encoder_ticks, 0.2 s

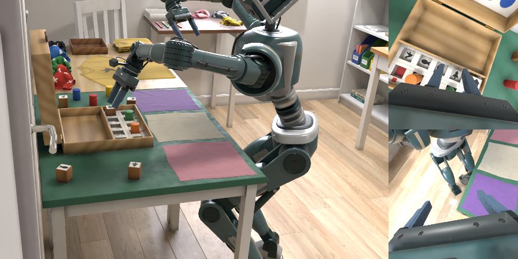R joints 128 44 -124 81 -27 112 -120, 389 -245 1009, -60 29 -74, 42 91 1, 110. L joints 113 44 -118 103 -106 80 101, 539 279 860, 37 33 -87, 66 -75 0, 43. Torso joints 249. Base. Camera -80 1869 1525, 18 -90 -41, -97 -22 6
3503,2548,638,2965,1736,3328,687,110,3335,2549,710,3217,838,2960,3199,43,249,0,0,2048

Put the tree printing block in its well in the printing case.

3503,2548,638,2965,1736,3328,688,110,3353,2617,697,3258,829,2996,3241,46,249,0,0,2048
